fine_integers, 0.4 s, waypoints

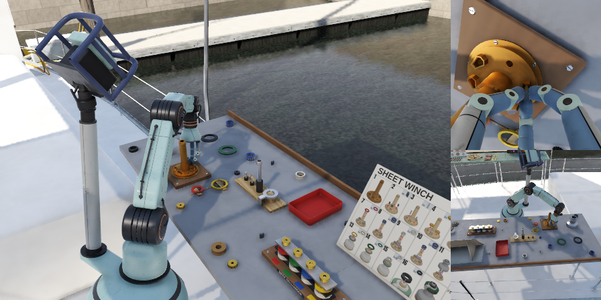R 446 249 54, -21 -11 -97, 89 -42 -15, 4, tips 0 -10 147, 10 6 147, -8 5 146. Base. Camera -633 -838 941, 67 56 -49, 61 -79 -5
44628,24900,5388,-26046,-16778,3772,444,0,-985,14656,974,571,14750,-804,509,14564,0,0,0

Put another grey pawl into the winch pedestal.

44389,24741,5275,-26016,-16784,3898,972,0,-1295,14659,1319,722,14764,-1123,644,14584,3,-9,-2
